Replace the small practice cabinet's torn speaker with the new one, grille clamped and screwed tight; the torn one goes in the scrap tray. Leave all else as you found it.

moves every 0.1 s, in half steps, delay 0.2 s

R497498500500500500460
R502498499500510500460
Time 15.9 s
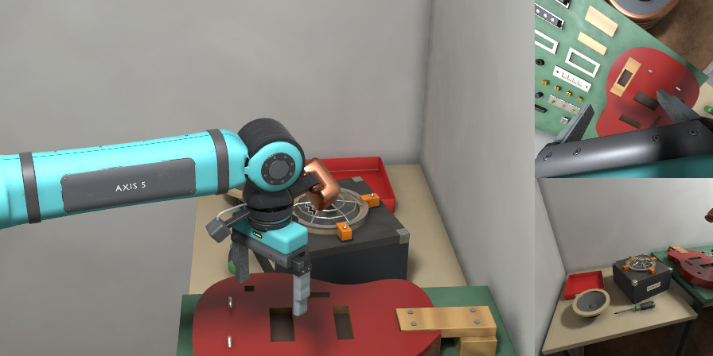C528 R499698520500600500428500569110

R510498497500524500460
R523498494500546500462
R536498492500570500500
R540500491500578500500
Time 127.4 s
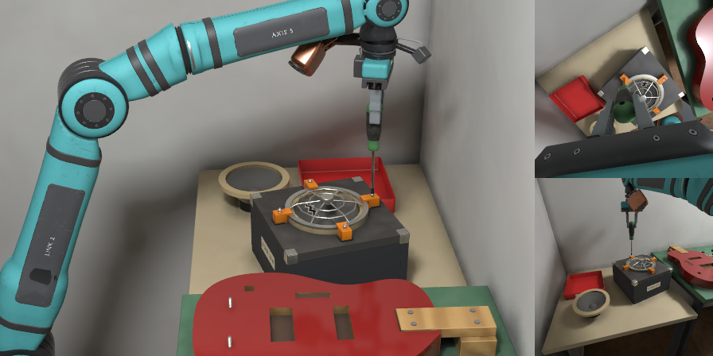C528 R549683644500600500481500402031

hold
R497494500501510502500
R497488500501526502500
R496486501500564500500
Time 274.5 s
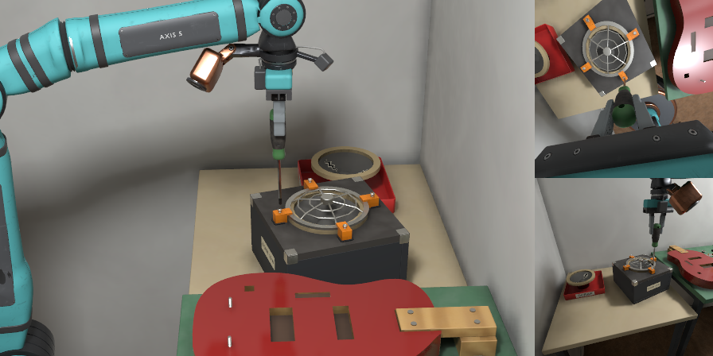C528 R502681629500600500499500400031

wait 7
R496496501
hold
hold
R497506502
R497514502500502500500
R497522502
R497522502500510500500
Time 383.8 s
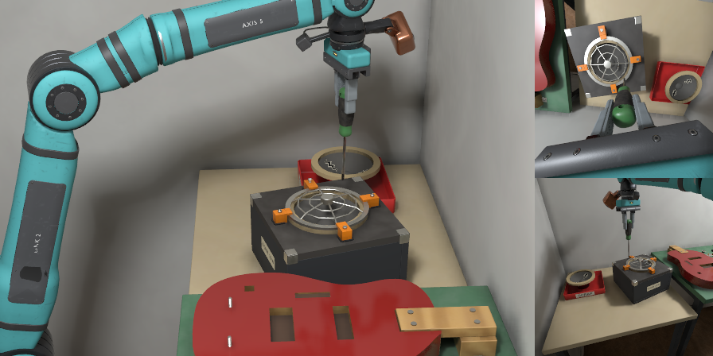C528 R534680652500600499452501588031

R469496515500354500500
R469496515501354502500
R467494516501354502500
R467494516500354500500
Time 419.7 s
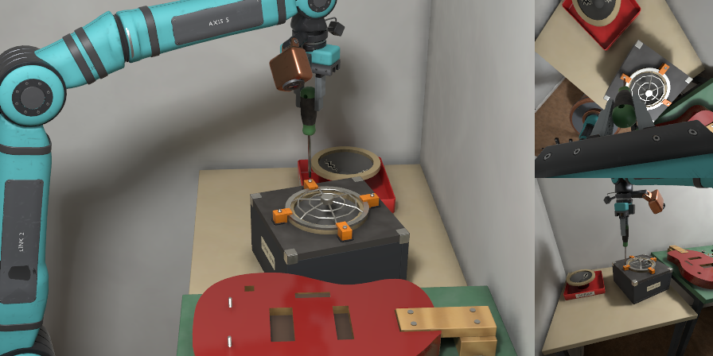C528 R517683661500600500589500455031

R415548505536460496500
R389566506547448493500
R374582506551444488500
R369592506550446487500
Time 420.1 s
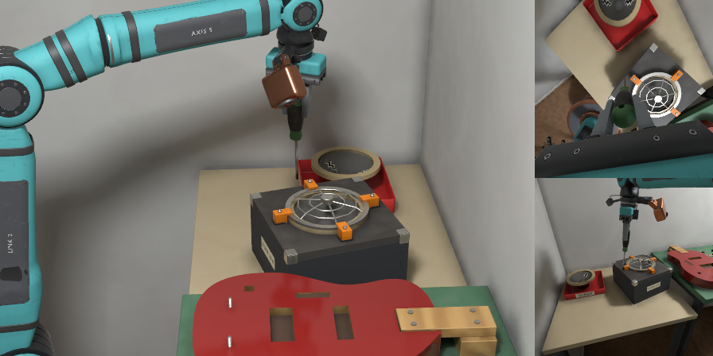C528 R508688661500599513595504469031

R370602504540456486500
R376608503529468489500
R388614499517482493500
R406616496
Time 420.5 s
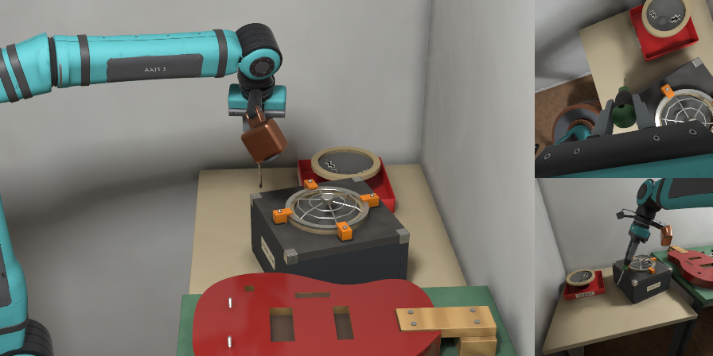C528 R488703662499592538600502498031

R428610492
R452600488497500500500
R471586474490500500500
R487576458484500499500
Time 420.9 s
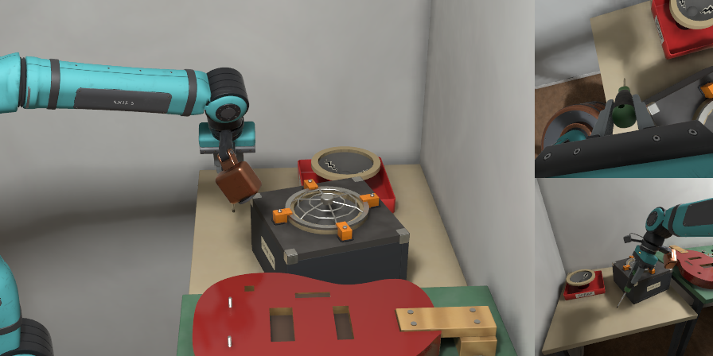C528 R474721662499590543600500503031

R496568439477500499500
R499568427470500499500
R501582423463500500500
R501586423460500499500
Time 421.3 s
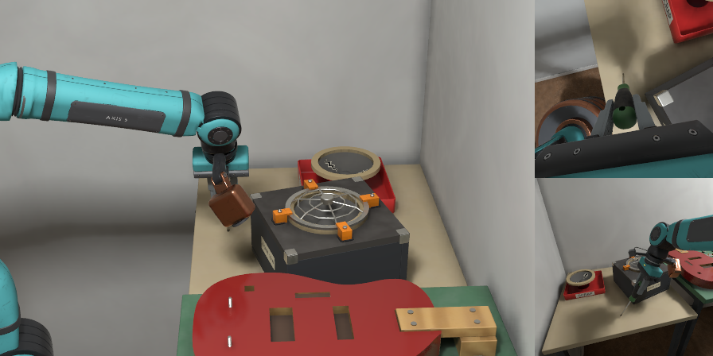C528 R472733655500593537600499503032

R500588428460500499500
R501592436462500498500
R500592446464500498500
R500592456467498499500
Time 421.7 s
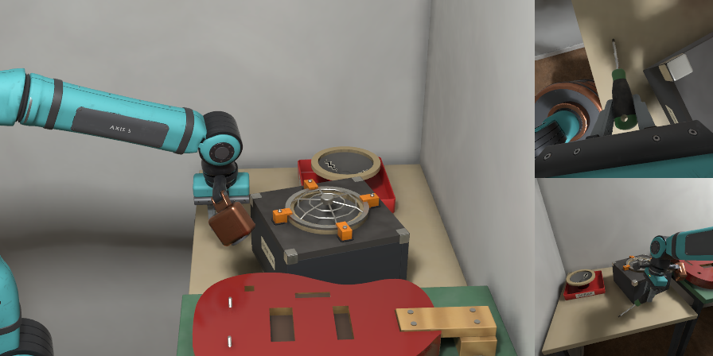C528 R473746644500598519600499503032

R498580467474500499500
R499568478482500498500
R500550486
R499532491
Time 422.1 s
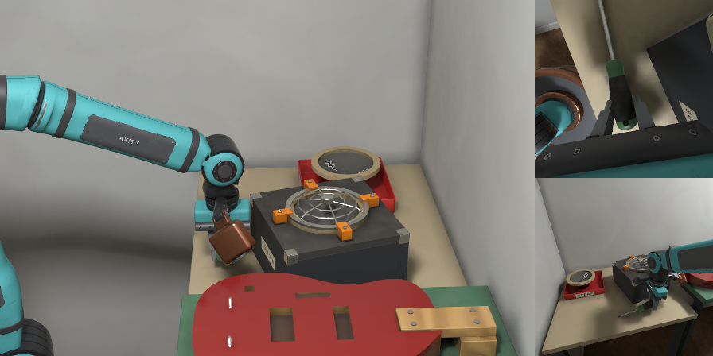C528 R473760638500600504600500503032

R498518494496500501500
hold
hold
hold
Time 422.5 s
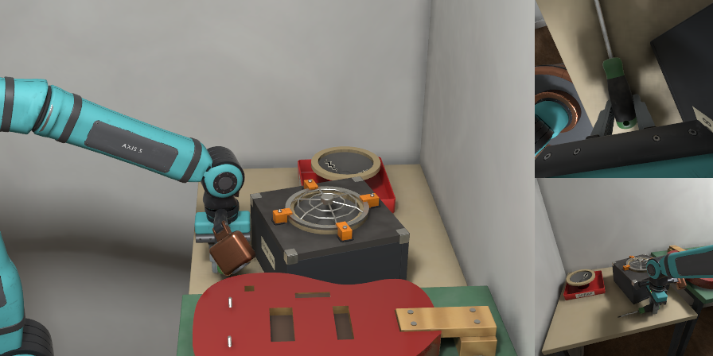C528 R473765636501600502600499503032

hold
R499500498496498501513
hold
hold
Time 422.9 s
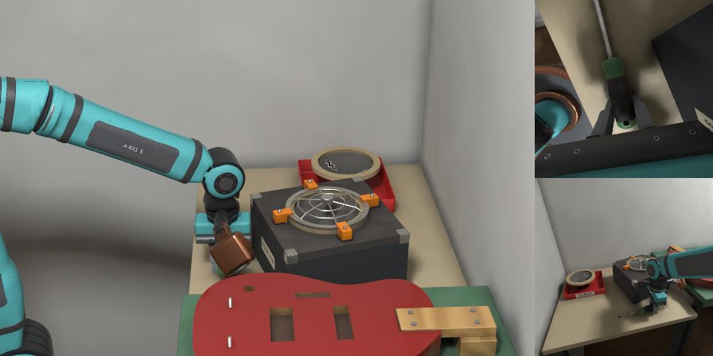C528 R473766636500600502600500503032

hold
R499496498
R499488498
R497478500
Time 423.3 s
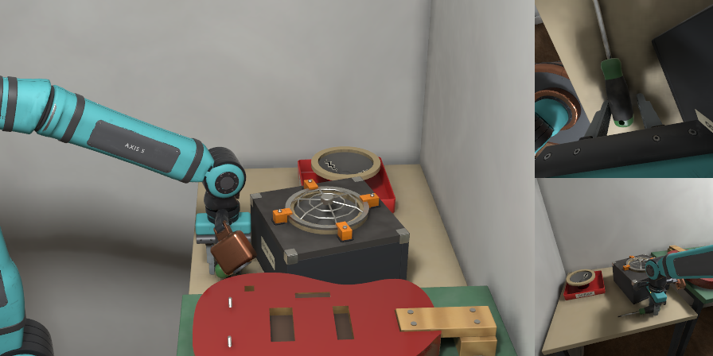C528 R473766636500600500600500504045

R498454501
R498428501
R500394500
R499368498
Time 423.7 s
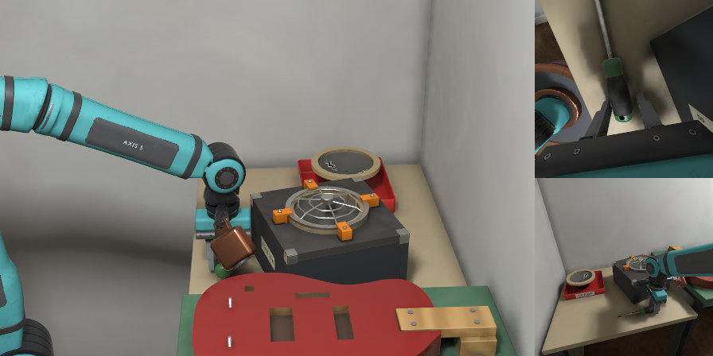C528 R473762636500600500600500504045

R499348498
R497340500
R497342500
R497354500
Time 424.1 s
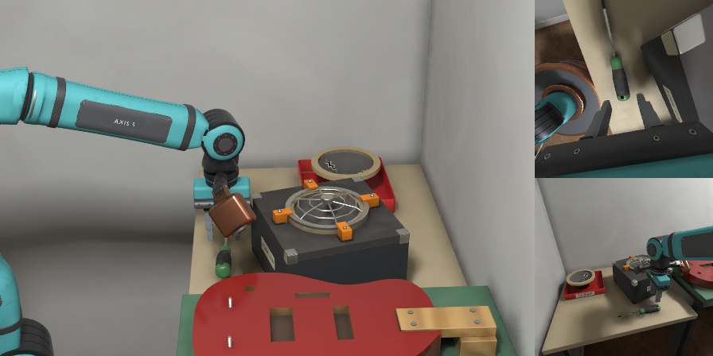C528 R473742636500600500600500504045

R497382500
R497414500
R497448500
hold
